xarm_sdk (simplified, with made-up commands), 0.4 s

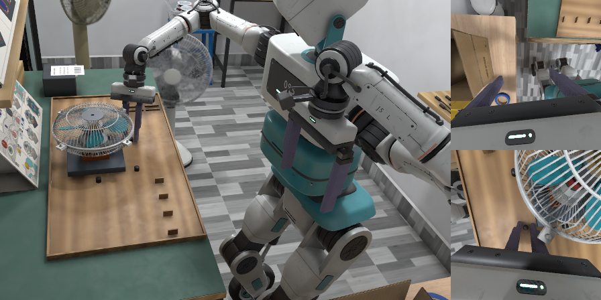R 438 -372 25, 16 28 -95, 86 -51 0, 24. L 281 279 307, 0 0 -100, 0 -100 0, 128. Base. Camera 788 803 865, -42 -70 -58, -89 45 10
right.set_servo_cartesian([438.2, -372.1, 25.0, -179.9, -18.9, 59.5])
right.set_gripper_position(157)
left.set_servo_cartesian([281.2, 278.6, 307.0, 180.0, 0.0, 0.0])
left.set_gripper_position(850)
base.move(0.0, 0.0, 0.0)

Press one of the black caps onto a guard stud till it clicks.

right.set_servo_cartesian([437.9, -372.3, 25.2, -179.9, -18.9, 59.5])
right.set_gripper_position(0)
left.set_servo_cartesian([281.2, 278.5, 307.0, 180.0, 0.0, 0.0])
base.move(-0.1, 0.0, 0.0)
